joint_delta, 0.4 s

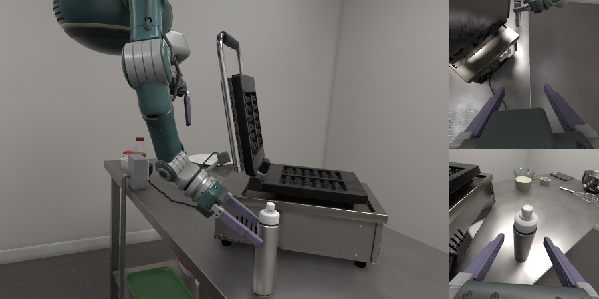R joints -17 46 -51 77 -54 -59 -38, 208 -414 134, 66 -52 -54, -62 -78 0, 80. L joints 51 58 -83 131 72 -56 -15, 204 70 311, -7 -50 -86, -99 -7 12, 79. Torso joints 897. Camera -210 -990 433, 48 86 -18, 87 -48 7

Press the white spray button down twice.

R393541496681490370461500 L500500500500499500501500
